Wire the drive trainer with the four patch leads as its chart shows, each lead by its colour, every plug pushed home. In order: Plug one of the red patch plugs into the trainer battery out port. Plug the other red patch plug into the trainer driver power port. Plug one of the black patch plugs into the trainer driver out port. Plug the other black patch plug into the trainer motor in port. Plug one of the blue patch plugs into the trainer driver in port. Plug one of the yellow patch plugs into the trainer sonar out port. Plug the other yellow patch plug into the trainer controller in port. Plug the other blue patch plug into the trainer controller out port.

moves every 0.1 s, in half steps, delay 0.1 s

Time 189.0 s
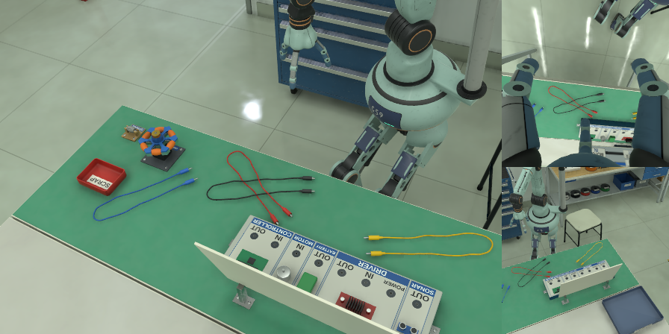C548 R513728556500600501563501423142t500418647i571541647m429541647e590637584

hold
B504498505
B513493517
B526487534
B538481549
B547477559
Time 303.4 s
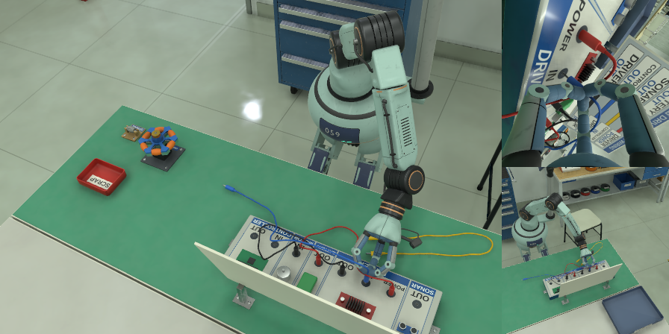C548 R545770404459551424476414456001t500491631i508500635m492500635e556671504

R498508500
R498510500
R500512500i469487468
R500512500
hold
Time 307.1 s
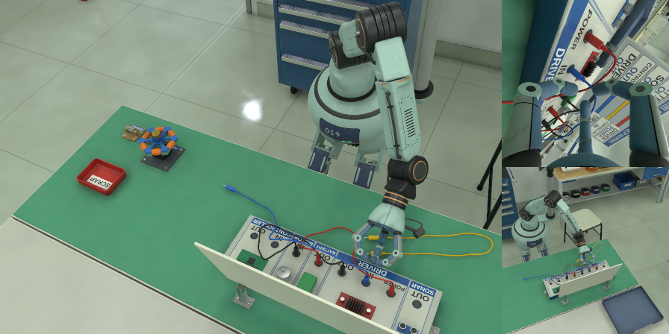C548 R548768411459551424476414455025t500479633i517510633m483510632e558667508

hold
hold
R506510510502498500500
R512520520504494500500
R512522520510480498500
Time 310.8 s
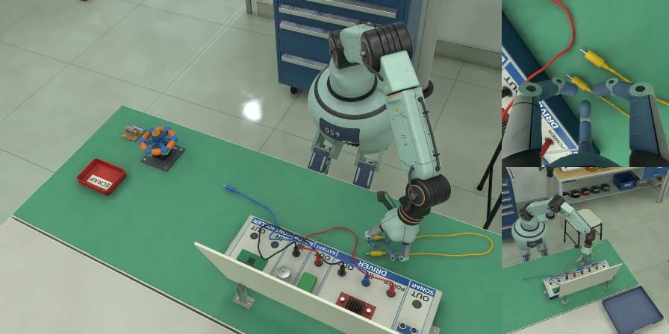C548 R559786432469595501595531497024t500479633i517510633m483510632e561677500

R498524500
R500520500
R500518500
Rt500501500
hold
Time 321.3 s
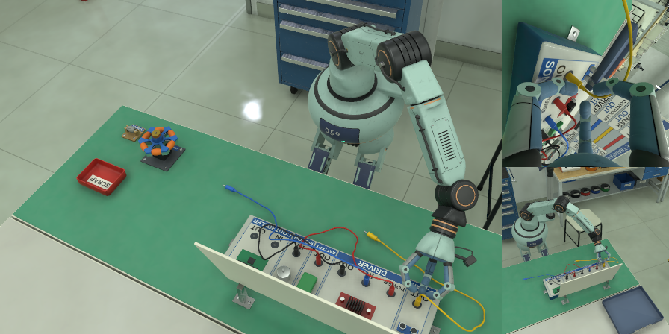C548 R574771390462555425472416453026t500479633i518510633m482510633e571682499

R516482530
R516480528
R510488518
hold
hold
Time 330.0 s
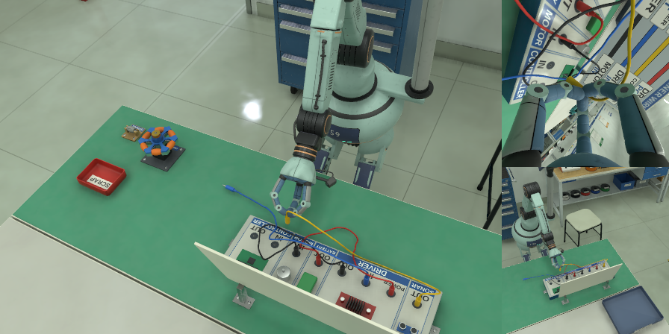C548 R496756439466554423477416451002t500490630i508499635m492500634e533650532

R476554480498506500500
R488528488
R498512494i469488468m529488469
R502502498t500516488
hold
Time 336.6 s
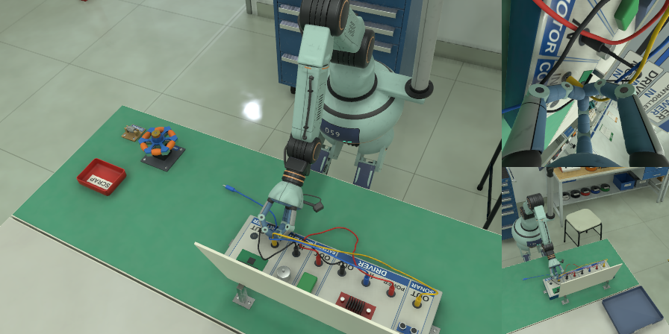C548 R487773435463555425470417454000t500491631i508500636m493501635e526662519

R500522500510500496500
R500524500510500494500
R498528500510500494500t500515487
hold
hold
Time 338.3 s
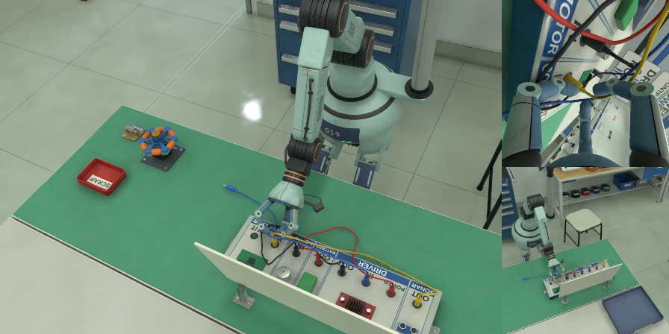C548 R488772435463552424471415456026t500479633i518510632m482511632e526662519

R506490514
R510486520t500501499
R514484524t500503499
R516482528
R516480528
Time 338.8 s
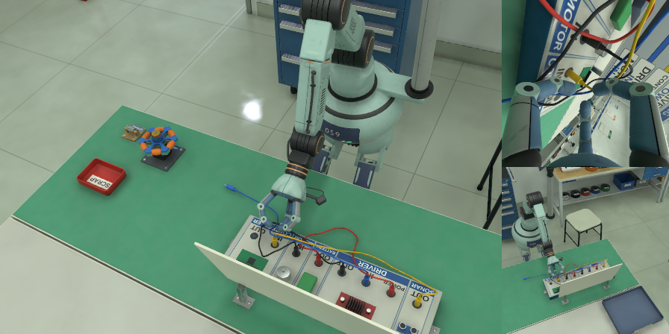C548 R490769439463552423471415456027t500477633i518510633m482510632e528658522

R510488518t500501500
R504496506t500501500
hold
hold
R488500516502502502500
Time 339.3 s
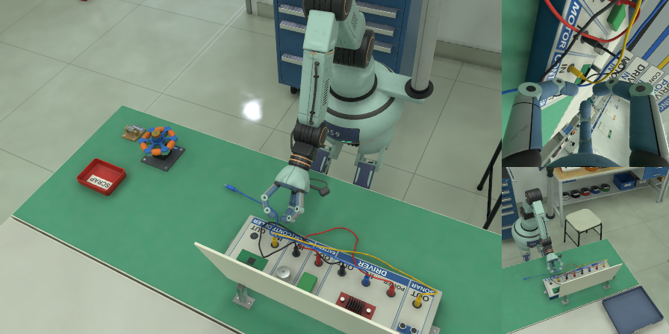C548 R492767443463552423471415456025t500480633i518510633m482510632e529655525

R476498536504502502500
R464498550514496508500
R458498556528488514500
R460496556540480520500
R462496552546472522500
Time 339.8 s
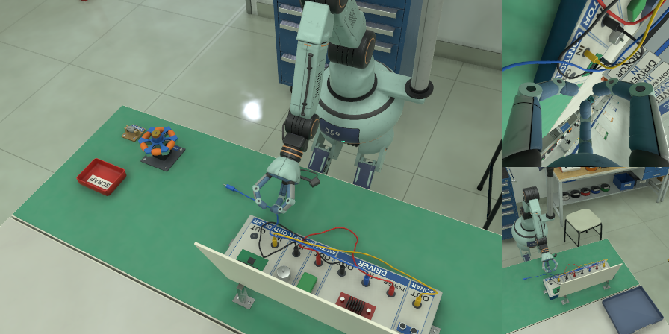C548 R485766453462558428478419446025t500480633i518510633m482510632e528652531

R464498548548468524500
R464498548548468524500
R468496544546468522500
R470496542546468520500
R476498532536474514500
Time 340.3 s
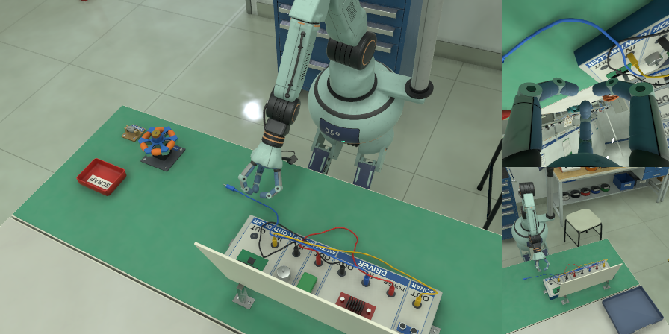C548 R475766468464577448515449415025t500480633i518510633m482510632e528647540

R478502524528482508500
R482504520522484506500
R484502518520484504500
R486502518520484504500
R484502518520484504500
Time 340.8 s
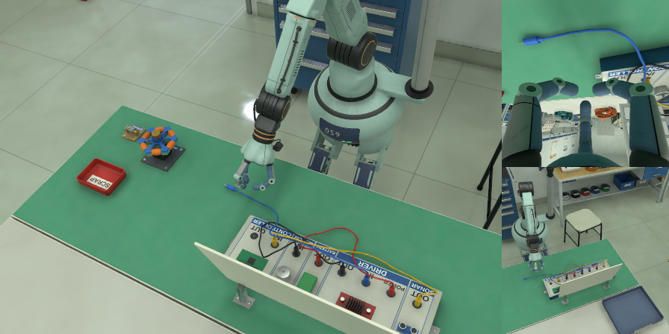C548 R470767475465586463536475410025t500480633i518510633m482510632e528647541

R482506522526480504500
R476516530540468504500
R470524534552458504500
R470532534556456500500
R474538532554458498500
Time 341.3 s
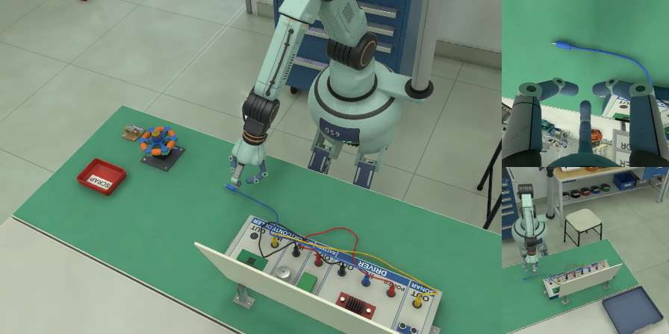C548 R464770483469594483560505420025t500480633i518510633m482510632e524650538

R476546530550462496500
R478550528542472494500
R482550526528486494500
R488540520514496498500
R494520510
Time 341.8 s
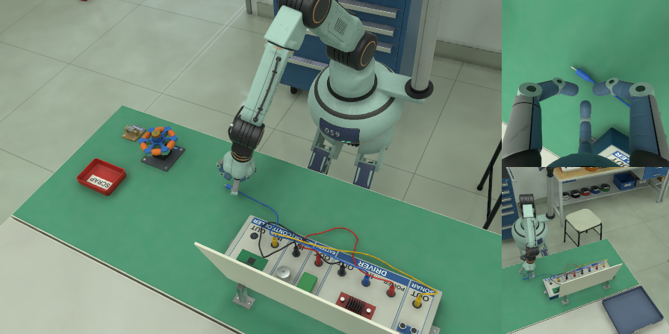C548 R457782492474595515580530448025t500480633i518510633m482510632e514660528

R498504502500500500500
hold
hold
hold
R500514500
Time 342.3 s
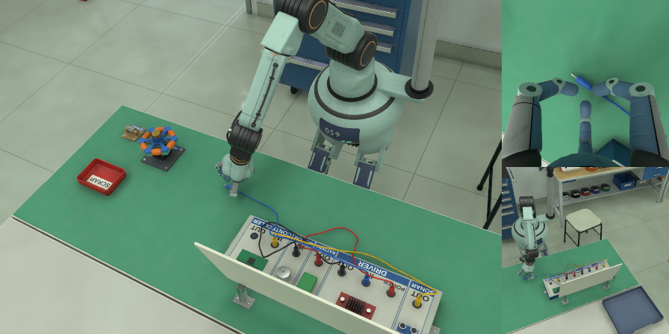C548 R456785493474595517581531450025t500480633i518510633m482510632e513662526

R500526500500502500500
R498528500500504500500
R500526502
R500522502
R500516500
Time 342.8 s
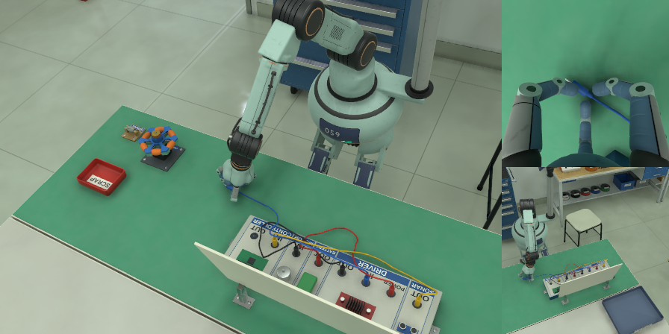C548 R456791493474595517580531448025t500480633i518510633m482510632e511665524

R500512500
hold
R502510500
Rt500500503
hold
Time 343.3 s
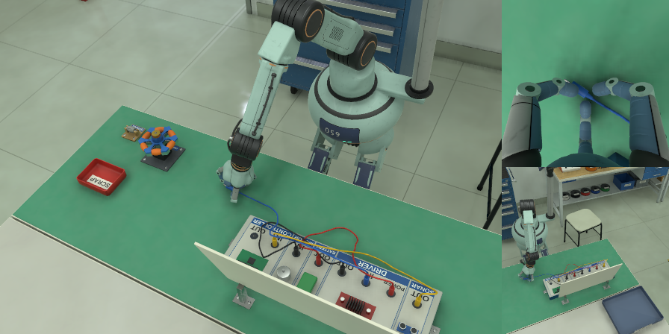C548 R456792493474595517579531448025t500480631i518510633m482510632e510666523

Rt500500504
hold
Rt500500504
Rt500503503i495497500m504497500
R502514502t500503502
R502516502t500503501m504497500
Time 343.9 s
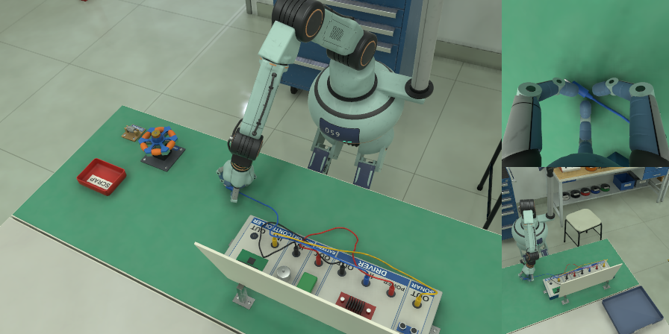C548 R456791493473595517579531448024t500480632i517510633m483510633e510666523

Ri495497500m504498500
Ri495497500m504498500
Rm504498500
Rt500496503i495497499m504498500
Ri495497500m500501500
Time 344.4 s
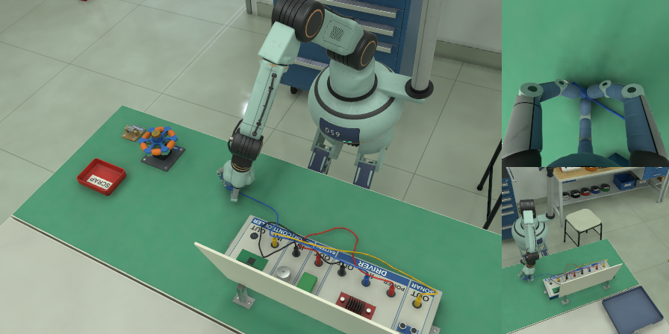C548 R456792493473595517579531448011t500484629i510506633m488506633e510666523

Rt500496504i498499499m502499499
R500502502t500499503i496498497m504498497
R498494502t500502502i494497494m507497495
R498484502t500502501m508496494
R500474502m507497495
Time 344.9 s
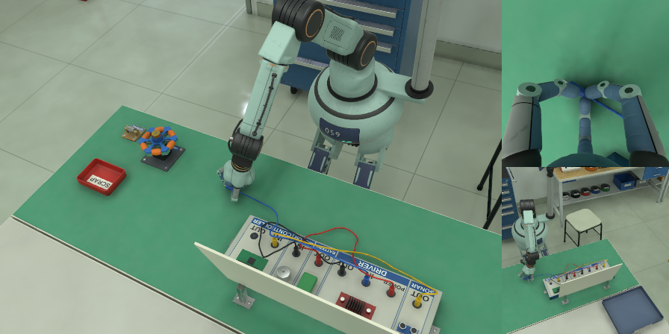C548 R456792493474595517580531448010t500482630i508504633m489505633e511666524

R500472500i494498496m506498497
R500474500t500501501i494499497
R500484500
hold
Rt500501500i493498496m507498497
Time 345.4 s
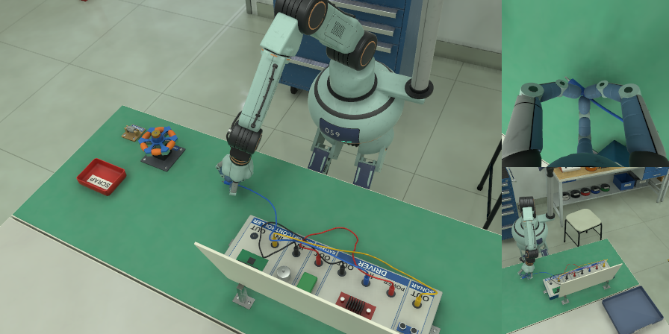C548 R456785493474595517580531448007t500484631i508502632m490504632e513662526

Rt500502500
hold
hold
Ri492498496m507498496
Rt500501500
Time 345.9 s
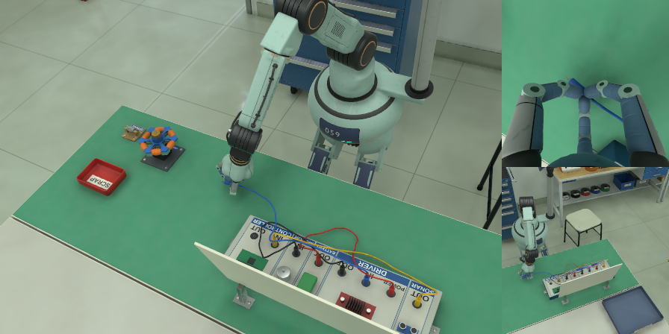C548 R456785493474595517580531448006t500486631i508502633m491504633e513662526

R500496498t500502499i490497494m509497495
R502478494496502502500t500507496i485494488m515493489
R504458488492504504500t500511494i480491482m520490483
R508444480478514508500i479491482m520491483
R510442474462526510500i479492482m521492483
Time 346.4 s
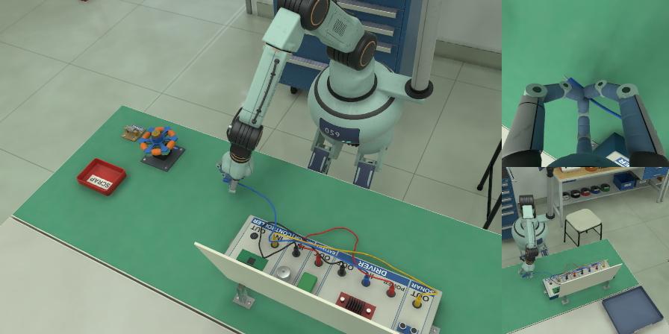C548 R457781492473595514579530446002t500490629i508500633m491501633e515660528

R510448472452536508500t500508495i478491481
R512458468448540506500t500509495m521492482
R514468462446542504500
R516474456446542500500
R518478452446540496500t500510493i476490479m522491480
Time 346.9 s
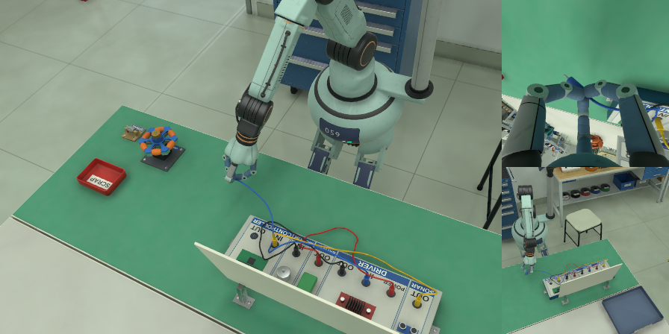C548 R460768482466592483554504416001t500491630i508500634m492501633e524650539

R518484452446538494500t500509494i477491480m522491481
R514492462460528494500t500511492i475490477m524490478
R510496476474518494500t500513491i473489474m526489475
R510500480480514494500t500510493i476491479m522491480
R510500480482512492500
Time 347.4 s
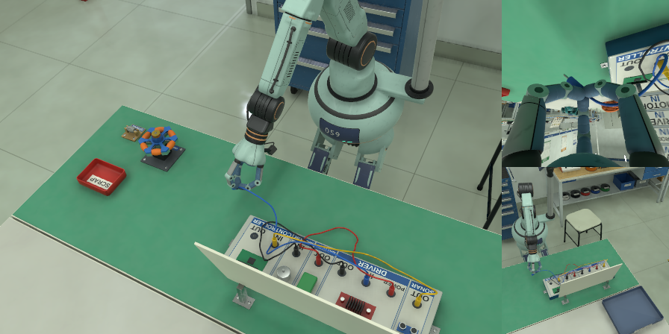C548 R464764471461582458526466410001t500491630i508500634m492501634e526648541

R510500480482510492500m522491480
R508498480480510492500
R508498482480512494500
R508498478478514492500
R512498466468520486500
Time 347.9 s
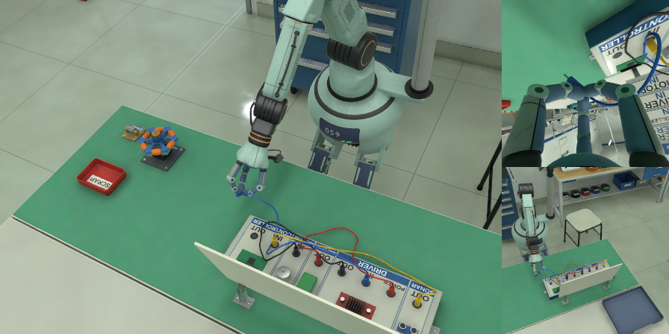C548 R466763466461576448513449415001t500491630i508500635m492501634e526648539

R516500454456526480500
R518502448452528478500
R520504446454526476500t500512492i475490477m524490478
R522508444458520478500t500513490i473489473m526489474
R522512444466512482500t500515488i471487469m527488471
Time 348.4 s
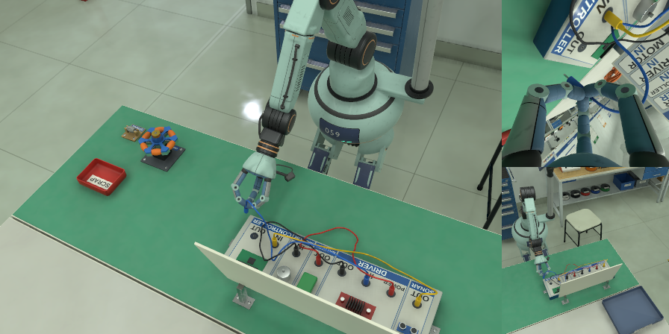C548 R471763453460561431483421440001t500491630i508500635m492501634e524652533

R518522456482506490500i470487469m528488470
R514524470492500496500t500513490i472488473m526489474
R508514486t500510493i476490479m522491480
hold
R500500502t500511492m523491479
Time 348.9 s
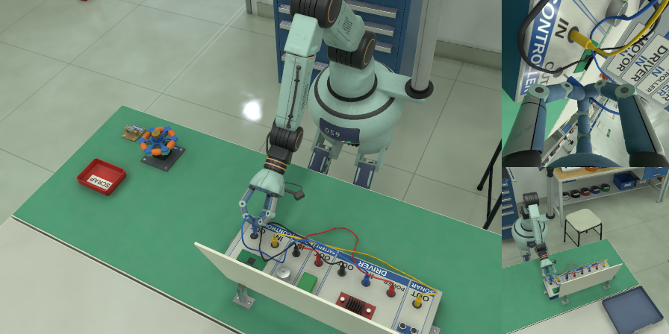C548 R475768442461552424473415455000t500491631i508500635m492501635e522659525

hold
hold
R498504502502500500500
R498506502
R498508504502500502500
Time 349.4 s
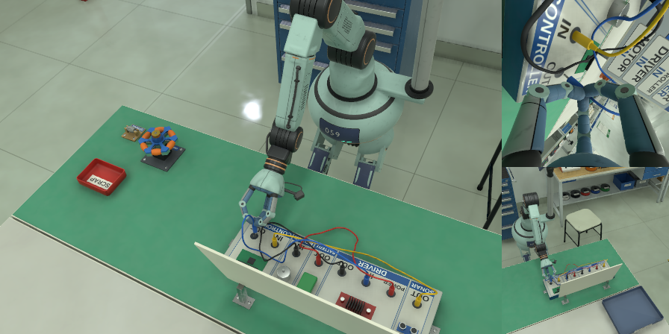C548 R475768443461553424473415455000t500491631i508500635m492501635e521659525

R498508504502500502500
R496508500
R494506496
R494506496
R494508498
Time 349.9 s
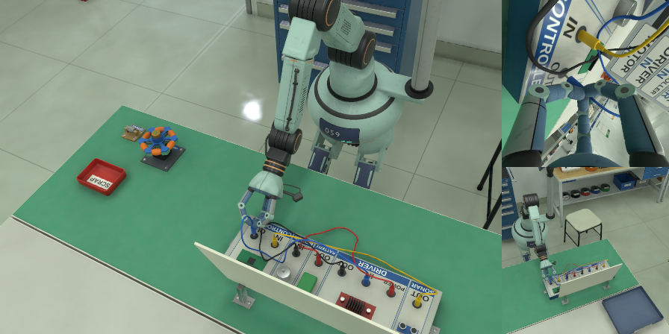C548 R474770443461553425474415454000t500491631i508500635m492501635e521660524

R496506500
R498506500
R500506500i475490478
R500508500t500512491i474489476m524490477
Rt500513490i472488473m526489475
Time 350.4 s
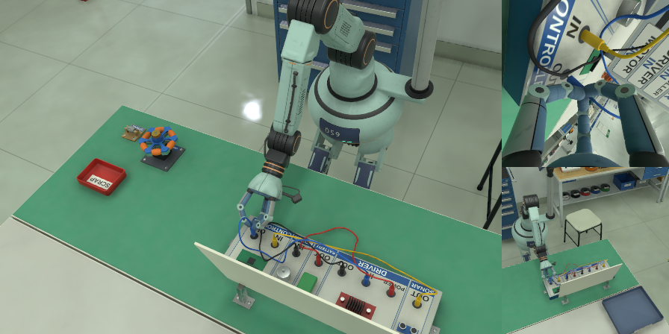C548 R473771442461553425474415454000t500491631i508500635m492501635e520661523

Rt500515488i471487470m528488471
Rt500516487i470487468m529488469
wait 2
R500506500504500500500m529487469
R500512500506500498500
R500516500
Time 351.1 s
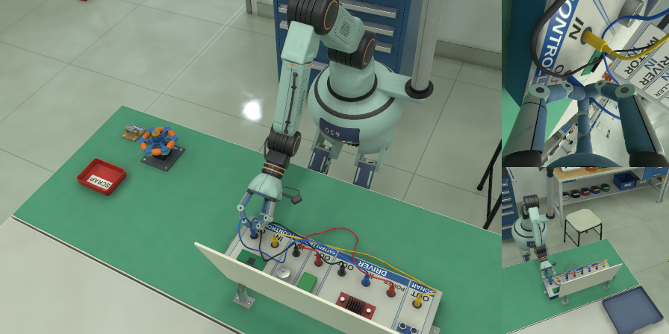C548 R473772442461554425473416453000t500492631i508501635m492501635e519662522

R500520500506500496500
R500524500508500496500
R500526500506500496500
R500528502506500496500
R498530502508500496500
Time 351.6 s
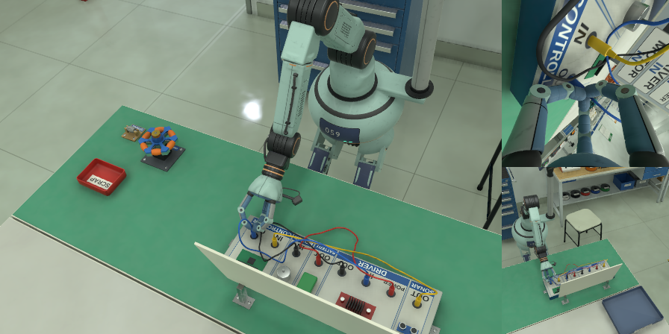C548 R474774442462557427472418450000t500493630i508502635m492502635e519662522

R498530500i469484468
Rt500514488
hold
hold
Ri469483467
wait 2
R498514500496500502500t500511489i472484471m527485472
R500500500490500506500t500501496i485492485m514493485
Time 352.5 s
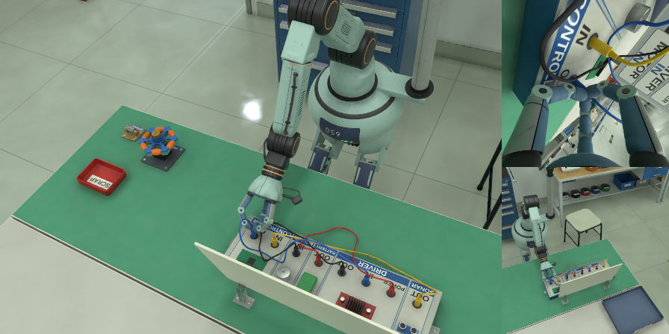C548 R474774443463559428471419449000t500495631i508504635m492504635e519662522

R500498500492502506500t500490502i503503495m497503495
R500498500t500487503i510508497m491508497
R500496500t500488503i511510498m489509498
R500494500t500490502m491507501
R500494500i504502501m496502501
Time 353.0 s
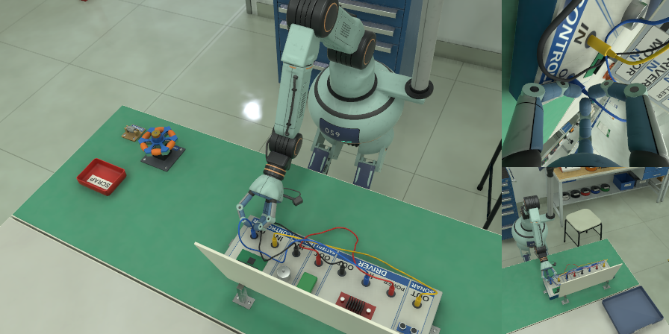C548 R474774443460553425473415454017t500483633i514508632m486508631e519663521

R500492504t500499500i500500501
R504490508t500501500
R508490512t500502500
R512488520
R514486526
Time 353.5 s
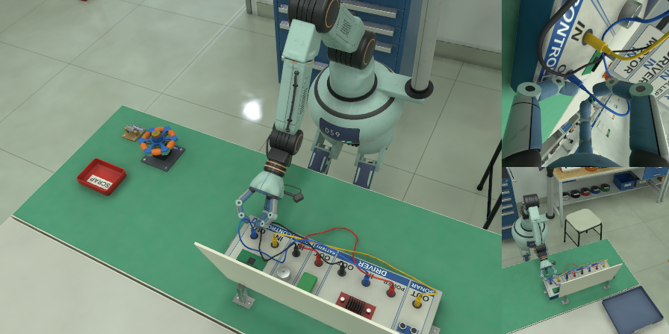C548 R475771444460553425473415454025t500479633i517510633m482510632e520660523

R516482530
R514480528
R508486518
R504496506
hold
